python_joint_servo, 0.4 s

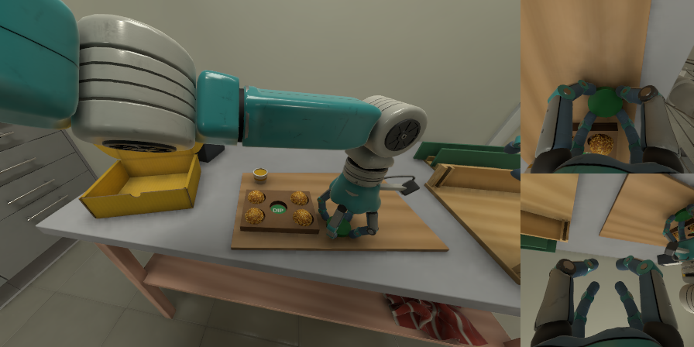R joints 33 78 -47 120 58 -32 -22, 489 -289 189, 63 44 -64, -4 84 54, 38, tips 0 -26 123, 25 0 123, 0 26 123, -26 0 123. L joints 62 -4 -65 54 55 -84 125, 432 -66 21, 0 0 -100, -51 -86 0, 44, tips 0 25 123, 29 0 122, 0 -32 122, -28 0 123. Torso joints 510. Base. Head 17 35. Camera 159 26 320, 78 24 -58, 30 -96 0
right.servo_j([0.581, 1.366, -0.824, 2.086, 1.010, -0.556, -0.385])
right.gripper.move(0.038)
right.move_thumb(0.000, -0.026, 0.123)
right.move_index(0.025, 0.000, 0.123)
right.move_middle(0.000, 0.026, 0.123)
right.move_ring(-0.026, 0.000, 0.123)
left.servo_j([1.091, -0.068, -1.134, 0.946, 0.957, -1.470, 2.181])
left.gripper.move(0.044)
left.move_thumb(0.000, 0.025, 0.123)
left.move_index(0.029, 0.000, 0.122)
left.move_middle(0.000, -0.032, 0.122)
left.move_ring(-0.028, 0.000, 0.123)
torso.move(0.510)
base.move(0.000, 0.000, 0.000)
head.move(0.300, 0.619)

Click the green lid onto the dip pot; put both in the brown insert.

right.servo_j([0.581, 1.367, -0.823, 2.088, 1.009, -0.557, -0.383])
right.move_index(0.025, 0.000, 0.122)
right.move_middle(0.000, 0.025, 0.124)
left.servo_j([1.105, -0.028, -1.109, 1.026, 0.971, -1.529, 2.205])
left.gripper.move(0.029)
left.move_thumb(0.000, 0.017, 0.120)
left.move_index(0.016, 0.000, 0.119)
left.move_middle(0.000, -0.021, 0.120)
left.move_ring(-0.015, 0.000, 0.119)
